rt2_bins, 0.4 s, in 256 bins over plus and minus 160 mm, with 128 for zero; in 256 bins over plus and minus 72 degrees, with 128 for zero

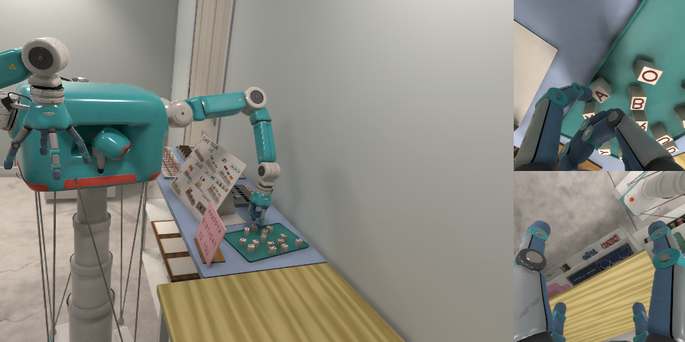R 442 -197 442, 0 0 -100, 0 100 0, 126, tips 0 -73 123, 72 0 123, 0 72 123, -72 0 123. L 222 568 54, -2 -9 -100, 23 97 -9, 0, tips 0 -24 79, 20 0 123, 0 5 96, -19 0 123. Base. Camera 1288 -327 759, -73 59 -34, 58 80 15

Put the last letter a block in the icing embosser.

0 128 128 128 128 128 128 0 128 128 128 128 128 128 128 128 128 128 128 128 128 127 113 128 128 128 255 128 128 128 128 128 128 128 128 128 128 128 128 128 128 128
